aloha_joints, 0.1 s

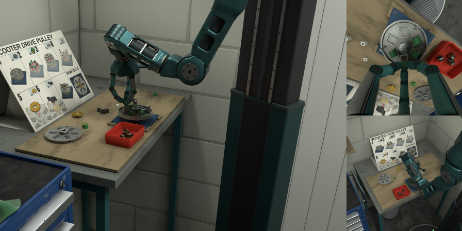R joints 59 16 97 -43 -108 -104, 214 -362 99, 0 0 -100, 87 49 0, 11, tips 0 -14 152, 14 8 152, -9 5 150. Torso joints 845. Base. Camera 1057 730 594, -66 -66 -37, -72 69 6
[1.033, 0.276, 1.692, -0.742, -1.890, -1.810, 0.07, 0.000, -0.014, 0.152, 0.014, 0.008, 0.152, -0.009, 0.005, 0.150, 0.845, 0.000, 0.000, 0.000]

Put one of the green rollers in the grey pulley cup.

[1.038, 0.275, 1.682, -0.738, -1.879, -1.806, 0.00, 0.000, -0.006, 0.148, 0.004, 0.001, 0.147, -0.006, 0.003, 0.149, 0.845, 0.000, 0.000, 0.000]
